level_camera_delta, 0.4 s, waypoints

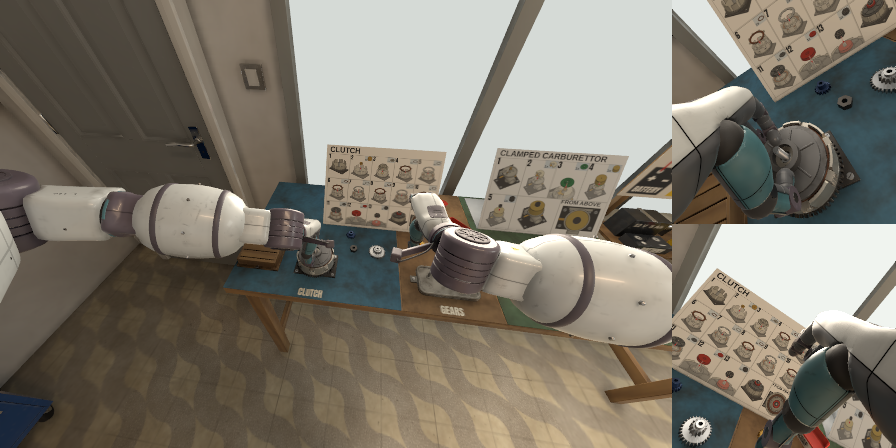R 206 431 423, 6 87 50, 10 -50 86, 83, tips 21 -12 152, 22 128 153, 9 54 93. L -74 580 438, 2 100 -2, -11 -2 -99, 21, tips 24 -30 133, 25 -86 135, 9 -56 78. Base. Head 6 46. Camera 648, 0 72 70, 100 0 0

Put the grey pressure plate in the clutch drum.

R500500500500500500502t500498500i500502500m500500500 L500500501500500500485t502482493i503518493m500500500 B500500500 E499500
